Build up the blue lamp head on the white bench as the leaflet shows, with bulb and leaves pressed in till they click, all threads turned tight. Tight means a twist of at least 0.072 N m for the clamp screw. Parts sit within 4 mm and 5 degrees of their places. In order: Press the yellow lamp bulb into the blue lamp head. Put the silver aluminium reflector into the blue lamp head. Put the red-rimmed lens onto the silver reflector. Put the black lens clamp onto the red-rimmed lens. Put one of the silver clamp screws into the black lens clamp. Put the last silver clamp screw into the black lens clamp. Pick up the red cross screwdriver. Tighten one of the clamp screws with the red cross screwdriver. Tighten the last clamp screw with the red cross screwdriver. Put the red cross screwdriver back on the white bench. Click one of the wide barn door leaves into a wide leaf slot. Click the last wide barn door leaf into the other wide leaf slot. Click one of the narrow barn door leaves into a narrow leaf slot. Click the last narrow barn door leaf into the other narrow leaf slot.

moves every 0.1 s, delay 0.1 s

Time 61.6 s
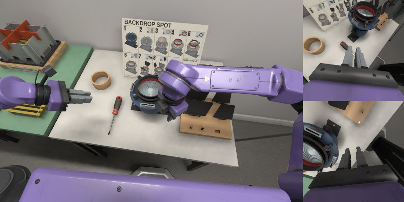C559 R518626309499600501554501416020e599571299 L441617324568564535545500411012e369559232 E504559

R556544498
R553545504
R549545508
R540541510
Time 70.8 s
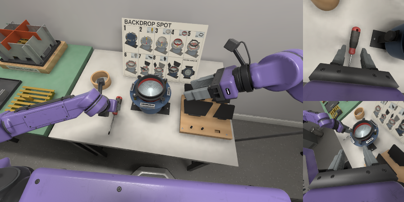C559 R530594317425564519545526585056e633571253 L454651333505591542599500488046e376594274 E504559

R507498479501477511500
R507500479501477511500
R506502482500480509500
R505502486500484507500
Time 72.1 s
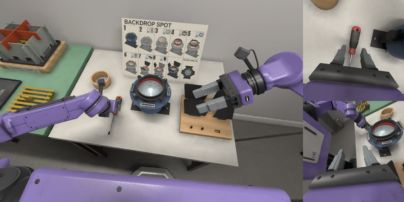C559 R533594307414550490506529595056e634573248 L454654333505591542599500487046e376595273 E504559

L501524504
L501519504
L501512502
R500500500 L500506501
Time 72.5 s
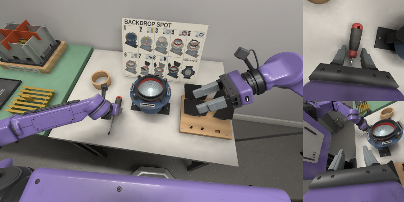C559 R533594307414550490506529595056e634573248 L455662334506591542599500485046e378598274 E504559

hold
L499500500500500500460
L500500500500500500460
L500500500500500500460
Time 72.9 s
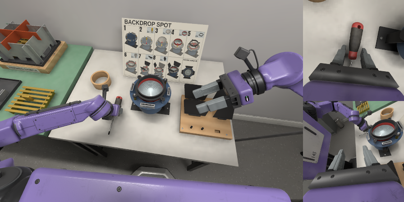C559 R533594307414550490506529595056e634573248 L455664335506591542599500485041e378598274 E504559

hold
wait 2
L501489500501502499500
L502476501501505498500
L505459502503511497500
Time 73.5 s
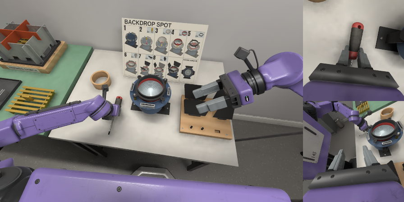C559 R533594307414550490506529595056e634573248 L455663335506591542599500485029e378598274 E504559

L508448504504516495500
L513442504505520494500e488477489
L516439505505522493500
L520439504505523492500
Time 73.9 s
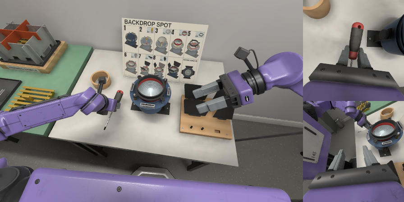C559 R533594307414550490506529595056e634573248 L457648336517588544595496470029e374591271 E504559

L522439504504523491500
L525439503504523491500
L527439502503523491500
L531441500503523491500
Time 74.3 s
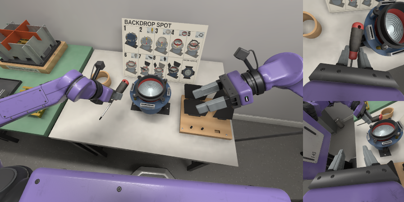C559 R533594307414550490506529595056e634573248 L464629337536584541584490446029e373585270 E504559

L534443497502523490500
L538447494501523490500
L542451489501523490500e515495528
L547460482501523490500e518497530
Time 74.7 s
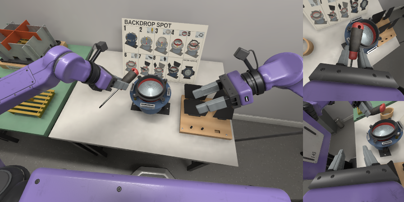C559 R533594307414550490506529595056e634573248 L474610336554578532566484427029e375584276 E504559

L550470476500523490500
L551484468499523490500
L550496463499523491500
L546510458498523491500
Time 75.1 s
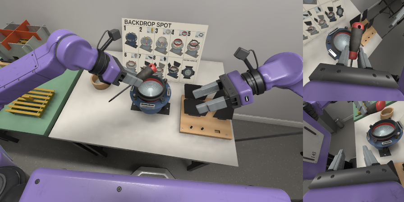C559 R533594307414550490506529595056e634573248 L490599330568572516543479412029e381584286 E504559

L542519455498523491500
L536523453497522491500
L531522454496521491500
L524517460496518492500
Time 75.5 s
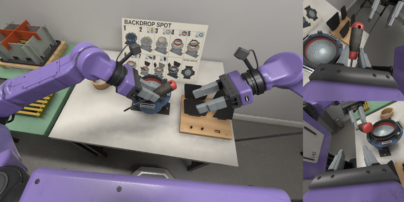C559 R533594307414550490506529595056e634573248 L505603316576565495516474405029e387590291 E504559

L517510468497515494500
L510505480e507513502
L504502490499505498500e505508501
hold
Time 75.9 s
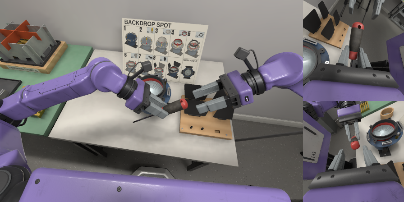C559 R533594307414550490506529595056e634573248 L512607304578558479496470405029e390595293 E504559

hold
hold
hold
R493504499
R485509499499499500500
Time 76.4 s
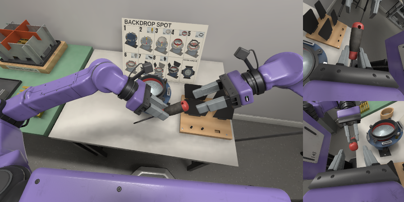C559 R533594307414550490506529595056e634573248 L512608304579558477495470405029e391596293 E504559

R476513498
R472515498
R471516497
R472516496
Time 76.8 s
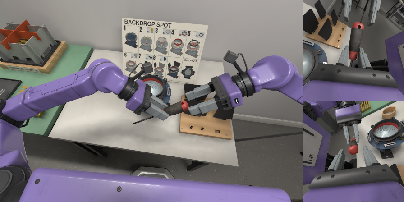C559 R527597306414550488505530595056e633574253 L512608304579558477495470405029e391596293 E504559

R477513496
R483510497
R490506499
hold
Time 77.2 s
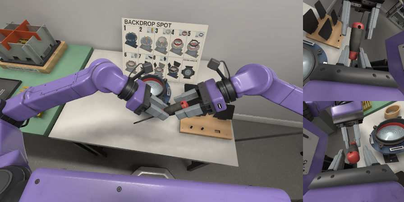C559 R519602305414550488505530595056e631576259 L512608304579558477495470405029e391596293 E504559

hold
R500500499500500500460
R500500499500500500460
R500500500500500500460
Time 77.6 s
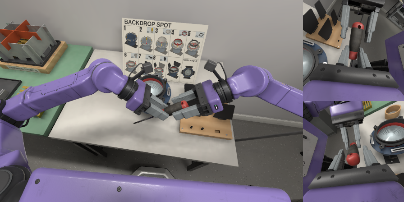C559 R517603305414550489505530595051e631576260 L512608304579558477495470405029e391596293 E504559

R500500500500500500490
R500500500500500500490
R500500500500500500490
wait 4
L500500499500500500527
hold
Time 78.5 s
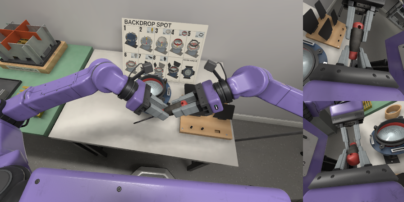C559 R517603305414550488505530595032e631576260 L512608304579558477495470405029e391596293 E504559

hold
L500500500
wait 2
L491492503
L480485506
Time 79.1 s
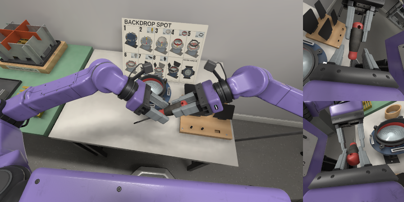C559 R517603305414550488505530595032e631576260 L512608304579558477495470405056e391596293 E504559

L466479510502497501500
R499499500 L457479513504495501500
R496497501501497498500 L447484516506491502500e458467456
R493495503501492495500e492501522 L440492519507488502500e456458443
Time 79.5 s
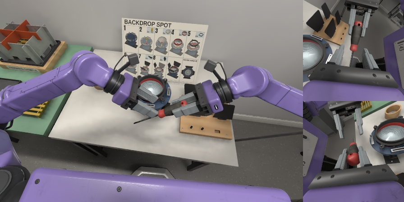C559 R517603305414550488505530595032e631576260 L501601307579559482499472404056e384592287 E504559

R489492505502487492500 L435499521508486502500
R487489507503483489500 L433505521508485502500
R485487508504481488500 L433511520508485502500
R485486508504480488500 L433514519508485503500
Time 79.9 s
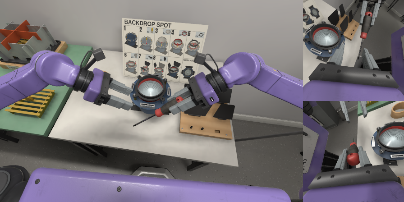C559 R514600307422558478493528596032e627576269 L480601313579561500514481403056e371578267 E504559

R486487508505479488500 L434518519508485504500
R486486509505479488500 L435520519508485504500
R486486509506480489500 L437524518508485504500e503474448
R486486510507480489500 L440526517508486504500e506478459
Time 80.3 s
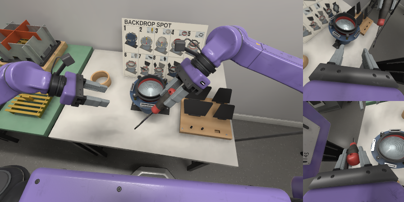C559 R509596310438570464474525593032e616570285 L458607320575563519531491406056e367566244 E504559

R486486510508480490500 L451527514507488504500
R487486510509479490500 L463525510505490503500
R487486510509479490500 L479518506
R487485511510480491500
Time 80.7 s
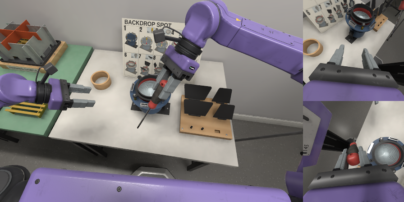C559 R505591313456579458455521587032e604561295 L443615324569564533544499410056e369561233 E504559

R486485511510480492500 L497503500500499501500
R486485512511480492500
R486486512511479493500
R486486513512479493500
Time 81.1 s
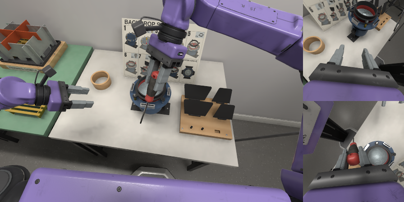C559 R500587317474588460438517577032e590552300 L441617324568564535546500411056e369560231 E504559

R485486513512479494500
R485485514512480495500
R484485514512480496500
R484486514513480497500
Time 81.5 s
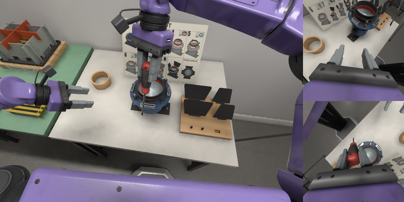C559 R496582321489594467422512562032e577543300 L441617324568564535546500411056e369560231 E504559

R483487514513479497500
R483487515513479498500
R482488515513479498500
R482491516514480499500
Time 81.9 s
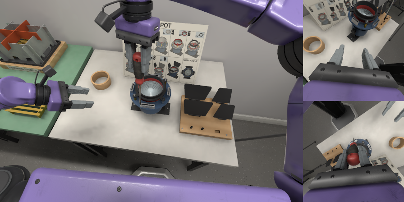C559 R490578326498598480410507543032e566536298 L441617324568564535546500411056e369560231 E504559

R483497515514480500500
R484503514513481501500
R488510511510484502500
R491515508507488501500
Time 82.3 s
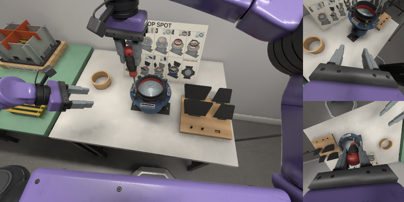C559 R484577331501600495403502522032e559533297 L441617324568564535546500411056e369560232 E504559

R495513504504493501500
hold
hold
hold
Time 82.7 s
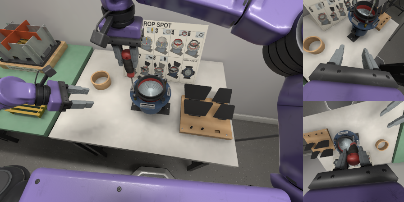C559 R482581332500600500401500514032e558535297 L441617324568564535546500411056e369560231 E504559

R501501498
R501503497
R501504498
R500505499
R500507499
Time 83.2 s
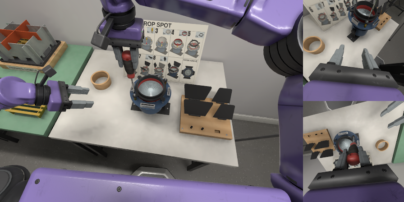C559 R482582332500600500401500514032e559535298 L441617324568564535546500411056e369560231 E504559

R500508499
hold
R500505500
hold
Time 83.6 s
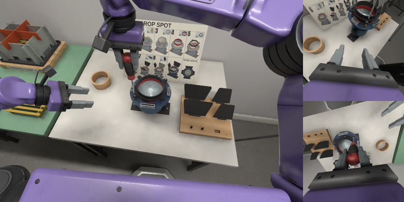C559 R482583332500600500401500514032e559536298 L441617324568564535546500411056e369560232 E504559

hold
R500505501500522500500
R500505501500545500500
R500505501500564500500
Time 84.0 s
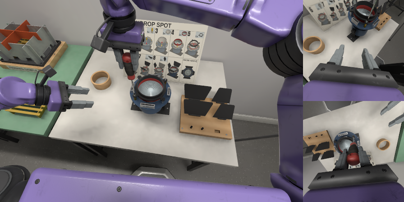C559 R482583332500600500403500525032e559536298 L441617324568564535546500411056e369560232 E504559

R500504501500570500500
R500504501500572500500
R500504501500572500500
R501504501500572500500
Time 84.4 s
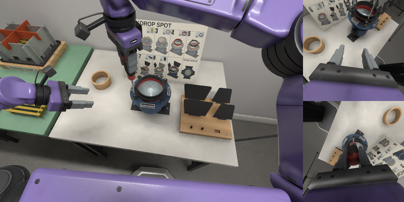C559 R482583332500600500448500586032e559537299 L441617324568564535546500411056e369560232 E504559

R501504501500572500500
R501504501500572500500
R501504501500572499500
R501504501499572499500
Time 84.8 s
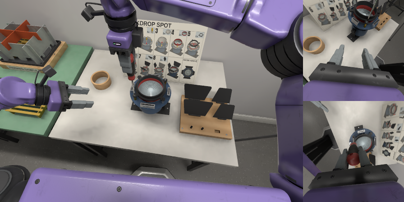C559 R482583332499600500527500596032e560538299 L441617324568564535546500411056e369560232 E504559

R501504501499572499500
R501504500500572499500
R501504500500572499500
R501504500500572499500
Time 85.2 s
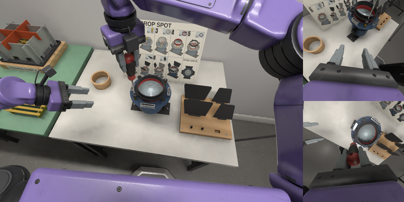C559 R483583332499600500588500547032e560539300 L441617324568564535546500411056e369560232 E504559

R501504500499572500500
R501504500499572500500
R501504500499572500500
R501504500499572500500
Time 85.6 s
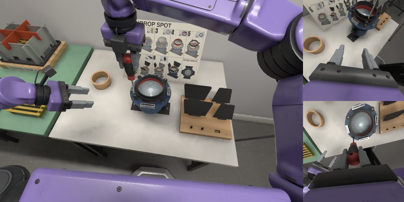C559 R483583332499600500595501468032e560540301 L441617324568564535546500411056e369560232 E504559

R500504500499573500500
R500504500499573500500e500511505
R500504500499572500500e499510505
R500504500499572500500e500511505
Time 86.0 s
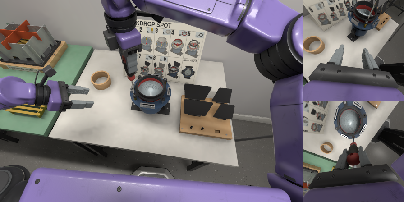C559 R483583332500600501541501409032e560542302 L441617324568564535546500411056e369560232 E504559

R500504500499572500500e500511505
R500504500499572500500
R500504500499568500500
R500504500500550500500
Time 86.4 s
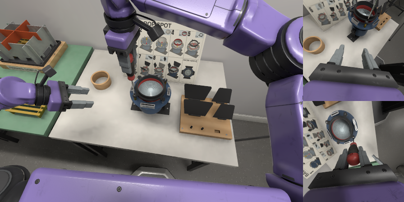C559 R483583332500600500462500407032e560545303 L441617324568564535546500411056e369560232 E504559

hold
hold
hold
hold
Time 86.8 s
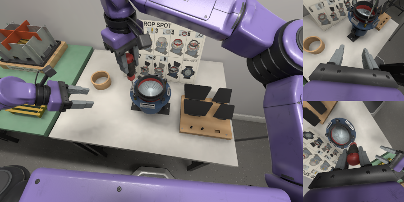C559 R483583332500600501434500425032e560546304 L441617324568564535546500411056e369560232 E504559

hold
R500499501
R500496501499497500500
R500495501499478500500
R500496500500457500500
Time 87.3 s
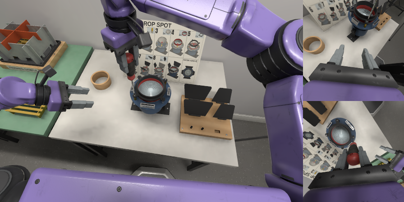C559 R483583332500600500435500424032e560546303 L441617324568564535546500411056e369560231 E504559

R500498499501441500500
R500499499501434500500
R501499501500432500500
R500499501500431500500
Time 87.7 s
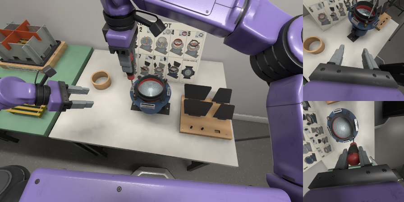C559 R483582331500600500493500400032e560544302 L441617324568564535546500411056e369560232 E504559

R500500501500432500500
R500499500500432500500
R500500500500431500500
R500499500500431500500
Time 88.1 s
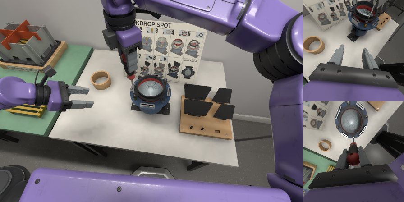C559 R483582332500600500565500424032e560542301 L441617324568564535546500411056e369560231 E504559

R500500500501431500500
R500499500501431500500
R500500500500431500500
R500499500500431500500
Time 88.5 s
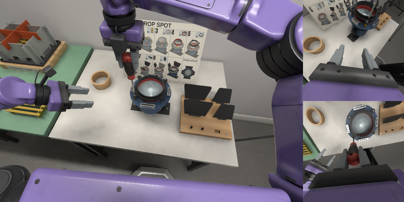C559 R483582332500600500600500493032e559540300 L441617324568564535546500411056e369560231 E504559

R500500500500431500500
R500500500500431500500
R500500500500431500500
R500499499500432500500
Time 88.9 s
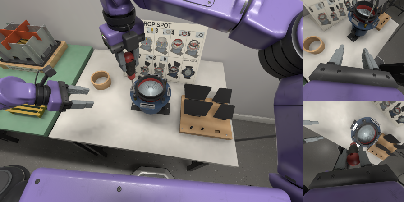C559 R482582332500600500575500566032e559538299 L441617324568564535546500411056e369560231 E504559

R500499499500432500500
R500500499500431500500
R500500500500431500500
R500500500500431500500
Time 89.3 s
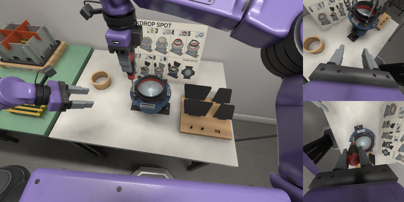C559 R482582332500600500507500600032e559537299 L441617324568564535546500411056e369560232 E504559

R500500500499431500500
R500501499499435500500
R501503499500453500500
R501506500500474500500
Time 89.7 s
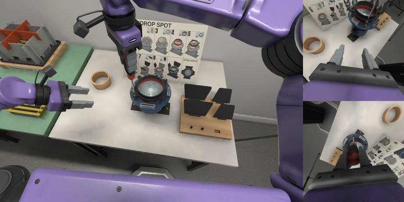C559 R482583332500600500436500577032e559536298 L441617324568564535546500411056e369560231 E504559

R501505500
hold
R500503500
hold
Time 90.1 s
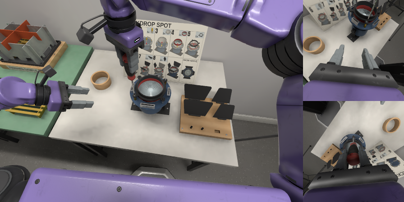C559 R482583332500600500425500567032e559537299 L441617324568564535546500411056e369560232 E504559

hold
R500503500500522500500
R500503500500544500500
R500503501500562500500
R500503501500568500500
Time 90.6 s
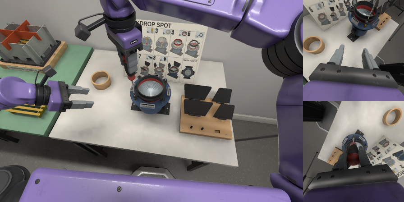C559 R482583332500600500446500584032e559537299 L441617324568564535546500411056e369560232 E504559

R500503501500569500500
R500503501500570500500
R500503501500570500500
R500503501500570500500
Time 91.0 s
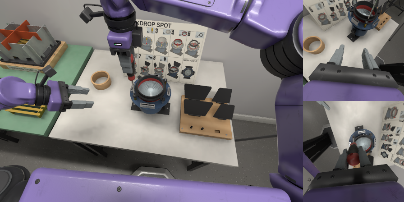C559 R482583332500600500520500598032e559537299 L441617324568564535546500411056e369560232 E504559

R500503500500570500500
R500503500500570500500
R501503500500570500500
R501503501500570500500
